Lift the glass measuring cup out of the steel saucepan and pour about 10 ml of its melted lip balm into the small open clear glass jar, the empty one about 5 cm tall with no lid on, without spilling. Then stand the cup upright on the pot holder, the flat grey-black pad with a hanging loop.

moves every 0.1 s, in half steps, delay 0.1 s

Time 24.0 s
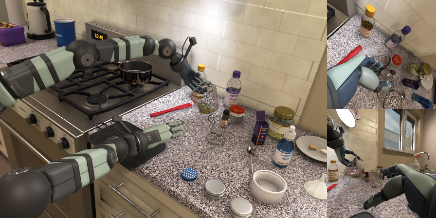C530 R510625433535543583587451489081t513490603i518589604m503590605r489590602e446596332 L546608483581536453493428431033t513487605i518441605m503442605r490441602e443574449

hold
L492496495498498500500
L492496495
hold
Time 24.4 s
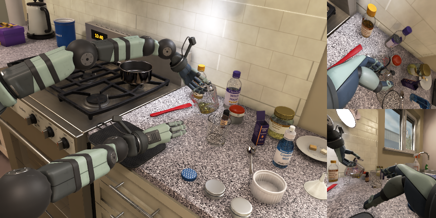C530 R510625433535543583587451489081t513490603i518589604m503590605r489590602e446596332 L546608483582535454494426433033t513487605i518440605m503442605r490441602e443574449

hold
L494496496
hold
hold
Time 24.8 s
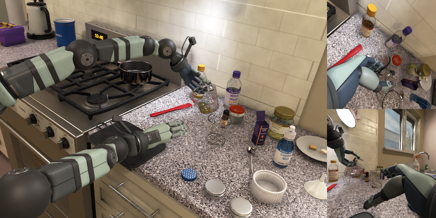C530 R510625433535543583587451489081t513490603i518589604m503590605r489590602e446596332 L547608483582535454494426433033t513487605i518440605m503442605r490441602e443574449

hold
hold
hold
hold
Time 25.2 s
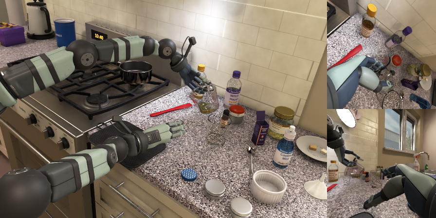C530 R510625433535543583587451489081t513490603i518589604m503590605r489590602e446596332 L547608483582535454494426433033t513487605i518440605m503442605r490441602e443574449

hold
hold
hold
hold
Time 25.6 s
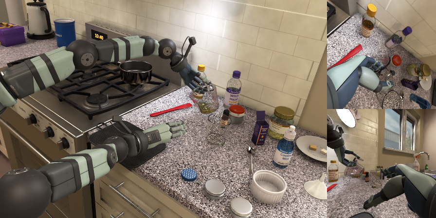C530 R510625433535543583587451489081t513490603i518589604m503590605r489590602e446596332 L547608483582535454494426433033t513487605i518440605m503442605r490441602e443574449

hold
hold
L494496498498500498500
L494496500498498498500
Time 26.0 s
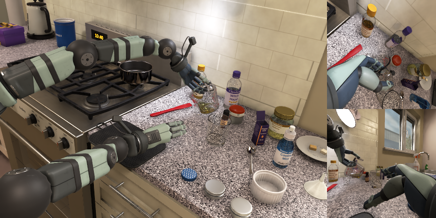C530 R510625433535543583587451489081t513490603i518589604m503590605r489590602e446596332 L547608483582534454494426433033t513487605i518440605m503442605r490441602e443574449

L492496501498498498500
L494494500496498498500
L494494500496496498500
hold
